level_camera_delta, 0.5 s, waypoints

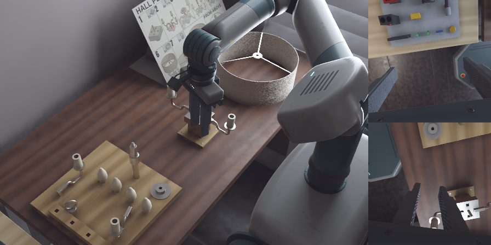R 45 923 889, 0 100 -1, -52 1 85, 35. L -323 769 315, 0 100 0, 61 0 79, 128. Base. Camera 1127, 0 71 70, 100 0 0

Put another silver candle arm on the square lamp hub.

R360504347497564500500 L500500500500500500500
